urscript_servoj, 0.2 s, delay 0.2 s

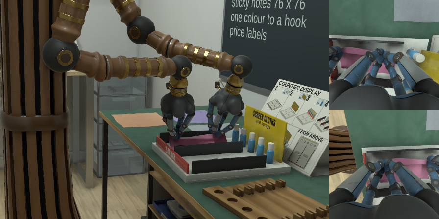R joints 6 -23 -14 111 14 -79 53, 392 -65 80, 13 34 -93, 68 -71 -17, 0, tips 0 -9 181, 11 0 183, 1 10 184, -12 5 180. L joints -29 29 -19 53 -1 -100 -91, 560 -69 80, -12 34 -93, 71 68 16, 0, tips 0 7 180, 13 2 183, 3 -7 178, -11 -7 180. Torso joints 643. Base. Camera -239 -1584 548, 35 91 -23, 94 -35 4
servoj([0.1078, -0.3985, -0.2510, 1.9400, 0.2359, -1.3812, 0.9229]) # right
rq_move(255) # right
set_thumb([0.000, -0.009, 0.181]) # right
set_index([0.011, 0.000, 0.183]) # right
set_middle([0.001, 0.010, 0.184]) # right
set_ring([-0.012, 0.005, 0.180]) # right
servoj([-0.4981, 0.5090, -0.3308, 0.9280, -0.0099, -1.7406, -1.5866]) # left
rq_move(255) # left
set_thumb([0.000, 0.007, 0.180]) # left
set_index([0.013, 0.002, 0.183]) # left
set_middle([0.003, -0.007, 0.178]) # left
set_ring([-0.011, -0.007, 0.180]) # left
set_torso([0.643])
set_base([0.000, 0.000, 0.0000])

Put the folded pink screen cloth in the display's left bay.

servoj([0.1099, -0.3909, -0.2544, 1.8867, 0.2504, -1.3350, 0.9126]) # right
set_thumb([0.000, 0.006, 0.173]) # right
set_index([-0.011, 0.000, 0.171]) # right
set_middle([0.000, -0.012, 0.172]) # right
set_ring([0.006, 0.000, 0.170]) # right
servoj([-0.5043, 0.5209, -0.3344, 0.8602, -0.0140, -1.6923, -1.5788]) # left
set_thumb([0.000, -0.005, 0.173]) # left
set_index([-0.009, 0.000, 0.171]) # left
set_middle([0.000, 0.005, 0.171]) # left
set_ring([0.006, 0.000, 0.170]) # left
set_base([0.000, 0.000, 0.0001])
